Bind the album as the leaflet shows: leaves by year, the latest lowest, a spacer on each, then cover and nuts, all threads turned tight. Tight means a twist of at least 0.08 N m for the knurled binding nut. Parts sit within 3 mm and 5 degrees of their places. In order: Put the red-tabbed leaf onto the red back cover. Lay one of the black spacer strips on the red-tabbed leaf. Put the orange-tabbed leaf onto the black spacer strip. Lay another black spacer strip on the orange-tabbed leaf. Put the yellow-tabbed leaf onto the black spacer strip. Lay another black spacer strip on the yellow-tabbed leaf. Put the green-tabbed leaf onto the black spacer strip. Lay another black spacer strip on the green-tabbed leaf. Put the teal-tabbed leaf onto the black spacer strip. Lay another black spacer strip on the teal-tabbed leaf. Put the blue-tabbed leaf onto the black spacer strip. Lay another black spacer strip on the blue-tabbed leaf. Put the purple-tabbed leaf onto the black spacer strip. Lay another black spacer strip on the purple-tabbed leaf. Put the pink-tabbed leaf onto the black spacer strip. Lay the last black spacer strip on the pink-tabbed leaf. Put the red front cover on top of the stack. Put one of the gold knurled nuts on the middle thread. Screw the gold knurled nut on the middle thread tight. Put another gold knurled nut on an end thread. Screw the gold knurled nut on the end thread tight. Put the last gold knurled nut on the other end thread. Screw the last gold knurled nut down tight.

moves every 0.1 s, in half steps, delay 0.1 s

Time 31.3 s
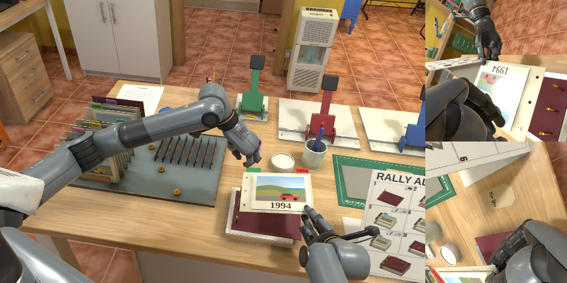C541 R572679387471500596522597507000t517538623i524554624m506553624r487542557e557636254 L526665424512594531417492555012t517467623i525438624m506439624r487459566e423642401

hold
R498506499
R494514499
R489522499501500498500
R487524500502500496500
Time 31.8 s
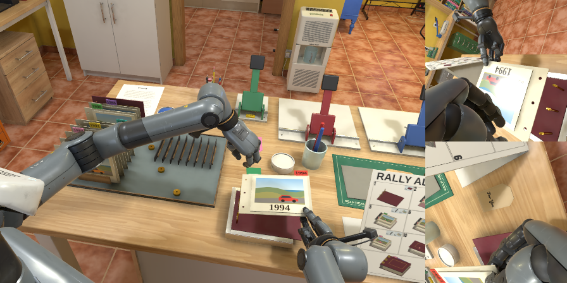C541 R572682387471500596523597507000t517538623i524554624m506553624r487542557e557637254 L526665424512594531417492555012t517467623i525438624m506439624r487459566e423642401

R489522499
R492516498
R496508500
hold
hold
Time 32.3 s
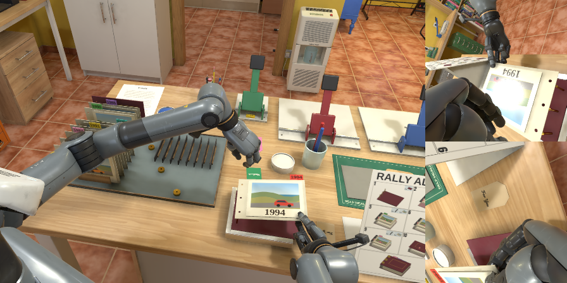C541 R569686387471500596524597508000t517538623i524554624m506553624r487542557e557640254 L526665424512594531417492555012t517467623i525438624m506439624r487459566e423642401

Rt505531485m500483490r500501499
R500500500501502498500
R499506502
R499512502503500499500
R499512502
R500514500
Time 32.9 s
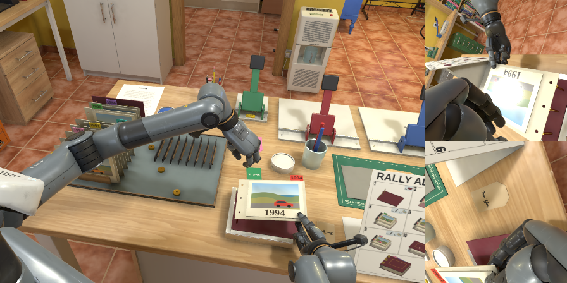C541 R569687387472499596525596508000t517538623i524554624m506553624r486543556e557641254 L526665424512594531417492555012t517467623i525438624m506439624r487459566e423642401

R500514500
R500514500
R498516499
R498514499
R500508500
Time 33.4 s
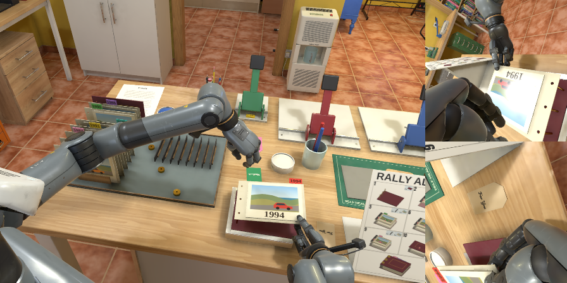C541 R569691387472499596525596509000t518538623i524555624m506552624r486543556e557644254 L526665424512594531417492555012t517467623i525438624m506439624r487459566e423642401

hold
hold
R500494500
R500488500
R500484500
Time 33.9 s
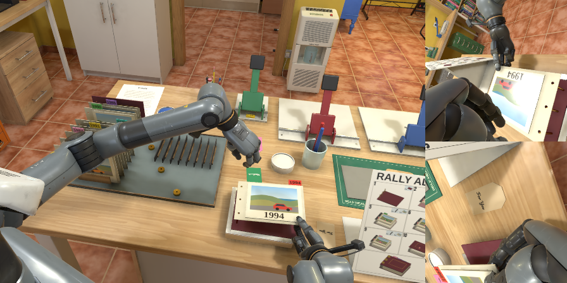C541 R569692387472499596525597509000t518538623i524555624m506552624r486543556e557644254 L526665424512594531417492555012t517467623i525438624m506439624r487459566e423642401

R498488499
R497498501
R500508500
R500512500
R500512500
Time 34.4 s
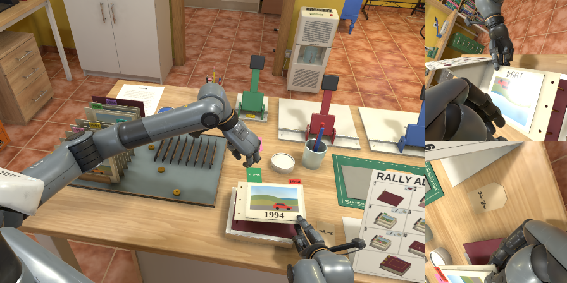C541 R570691387472499596525596509000t518538623i524555624m506552624r486543556e557644254 L526665424512594531417492555012t517467623i525438624m506439624r487459566e423642401

hold
R500502500
hold
hold
R500494500
R499488502
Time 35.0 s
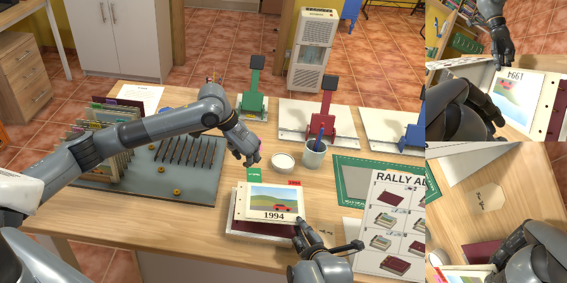C541 R569692387472499596525597509000t518538623i524555624m506551624r486543556e557645254 L526665424512594531417492555012t517467623i525438624m506439624r487459566e423642401

R499484502
R500486500
R500498500
R500508500
R500512500
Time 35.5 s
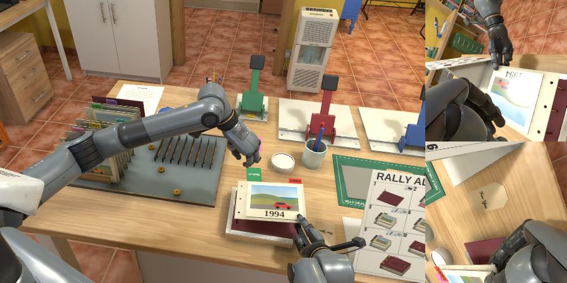C541 R569690388472499596525596509000t518538623i524555624m506552624r486543556e557644254 L526665424512594531417492555012t517467623i525438624m506439624r487459566e423642401

R500512500
R498508499
Rt503531485i499484493m500485491
hold
hold
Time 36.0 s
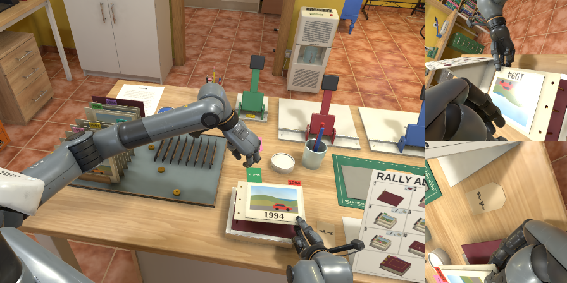C541 R569692387472499596525596509000t518538623i524555624m506552624r486543556e557645254 L526665424512594531417492555012t517467623i525438624m506439624r487459566e423642401

R500496500
R498492499
R497486501
R496480500
R496476500
R497476501
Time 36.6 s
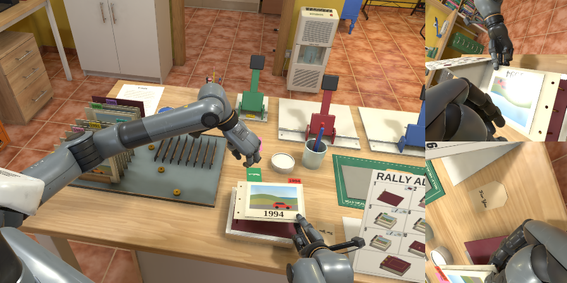C541 R569689387472499596525596509000t517538623i524555624m506552624r486543556e557644254 L526665424512594531417492555012t517467623i525438624m506439624r487459566e423642401

R497476501
R500478500
R500482500
R499488502
hold
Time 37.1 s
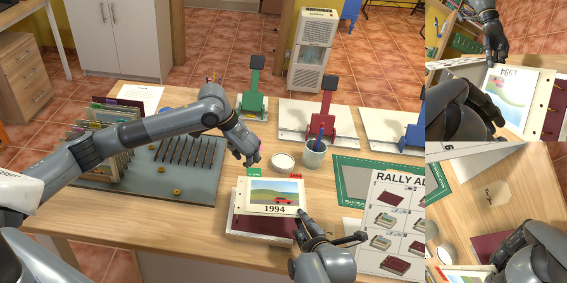C541 R569684388472499596525596509000t517538623i524555624m506552624r486543556e557640253 L526665424512594531417492555012t517467623i525438624m506439624r487459566e423642401

R500498500
hold
hold
R505496498
R513492496
R527486496e502480501
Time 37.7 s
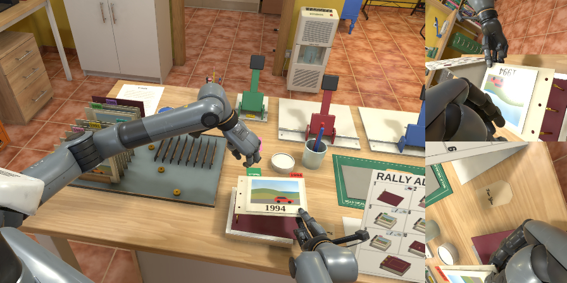C541 R570683388472499596525596509000t517538623i524555624m506552624r486543556e557640253 L526665424512594531417492555012t517467623i525438624m506439624r487459566e423642401

R534482495
R530484495
R518488496
R508494497
hold
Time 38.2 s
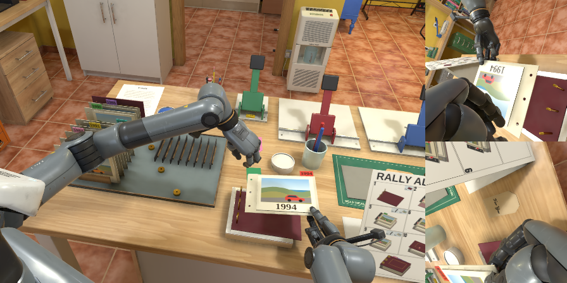C541 R576679386472499596525596509000t517538623i524555624m506552624r486543556e557636254 L526665424512594531417492555012t517467623i525438624m506439624r487459566e423642401

R500500500
hold
hold
R492502503
R483508502
R471518503
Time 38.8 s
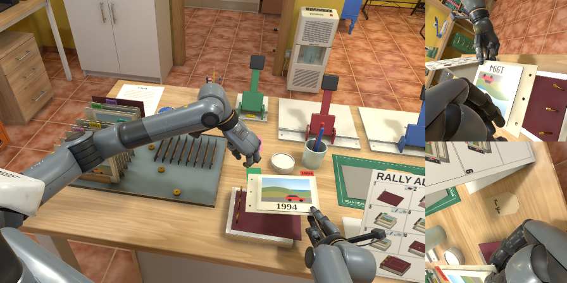C541 R576680386472499596525596509000t517538623i524555624m506552624r486543556e557636254 L526665424512594531417492555012t517467623i525438624m506439624r487459566e423642401

R466526505
R474526502
R487520500
R496510500t502531485
hold
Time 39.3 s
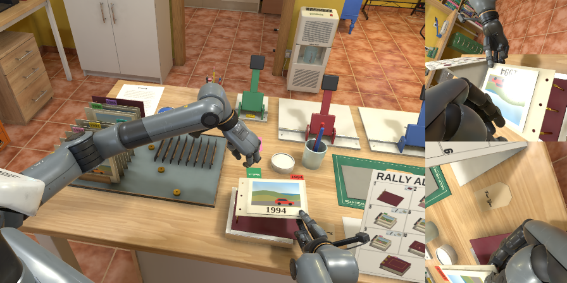C541 R570685387472499596525596509000t517538623i524555624m506552624r486543556e557639254 L526665424512594531417492555012t517467623i525438624m506439624r487459566e423642401

hold
hold
R500504500504500497500
R500508500507500495500
R500510500507500495500
